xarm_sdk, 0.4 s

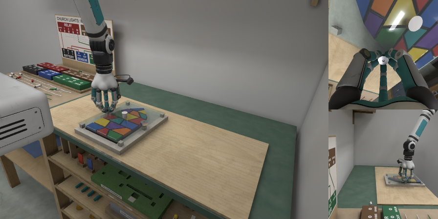R 520 186 66, 0 0 -100, -94 33 0, 25, tips 0 -20 148, 18 -6 148, 12 16 148, -12 17 147, -19 -6 148. Base. Camera 20 -423 438, 75 49 -44, 57 -82 5
arm.set_servo_cartesian([519.6, 185.9, 65.5, -179.8, 0.1, -109.2])
arm.set_gripper_position(133)
arm.move_thumb(0.0, -20.0, 148.0)
arm.move_index(18.4, -6.1, 148.0)
arm.move_middle(12.2, 16.2, 147.9)
arm.move_ring(-11.8, 17.2, 147.3)
arm.move_little(-18.8, -5.6, 147.6)
base.move(0.0, 0.0, 0.0)

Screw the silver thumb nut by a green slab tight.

arm.set_servo_cartesian([519.2, 186.0, 65.0, -180.3, 0.1, -149.5])
arm.set_gripper_position(37)
arm.move_thumb(0.0, -6.3, 139.8)
arm.move_index(2.2, 0.4, 137.1)
arm.move_middle(1.1, 1.6, 137.0)
arm.move_ring(-1.0, 1.0, 137.0)
arm.move_little(-1.7, -0.6, 136.7)
